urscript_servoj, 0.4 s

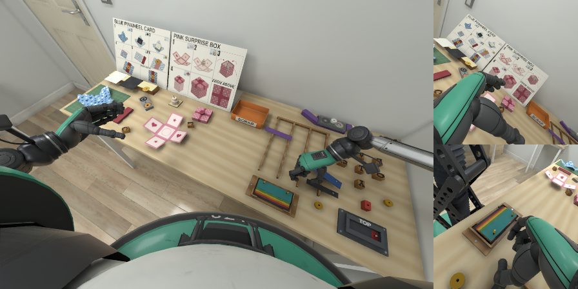R joints 53 68 -84 91 118 -67 -75, 313 -283 66, -34 -3 -94, 2 100 -4, 24, tips 16 20 107, 17 74 108, 6 44 74, -10 41 66, -22 39 60. L joints -32 14 43 130 91 -57 21, 349 321 285, 43 -84 -34, -90 -44 -4, 96, tips 15 12 123, 21 -106 124, 4 -106 125, -13 -107 122, -28 -104 102. Torso joints 372. Base. Camera 81 8 618, 55 7 -84, 12 -99 0
servoj([0.9320, 1.1882, -1.4735, 1.5876, 2.0510, -1.1650, -1.3159]) # right
rq_move(191) # right
set_thumb([0.016, 0.020, 0.107]) # right
set_index([0.017, 0.074, 0.108]) # right
set_middle([0.006, 0.044, 0.074]) # right
set_ring([-0.010, 0.041, 0.066]) # right
set_little([-0.022, 0.039, 0.060]) # right
servoj([-0.5570, 0.2363, 0.7501, 2.2731, 1.5837, -0.9892, 0.3601]) # left
rq_move(0) # left
set_thumb([0.015, 0.012, 0.123]) # left
set_index([0.021, -0.106, 0.124]) # left
set_middle([0.004, -0.106, 0.125]) # left
set_ring([-0.013, -0.107, 0.122]) # left
set_little([-0.028, -0.104, 0.102]) # left
set_torso([0.372])
set_base([0.000, 0.000, 0.0000])

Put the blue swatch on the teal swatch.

servoj([0.7747, 1.4607, -1.4259, 1.6964, 2.2510, -0.6715, -1.0133]) # right
set_thumb([0.016, 0.019, 0.107]) # right
set_ring([-0.010, 0.041, 0.065]) # right
set_little([-0.021, 0.039, 0.060]) # right
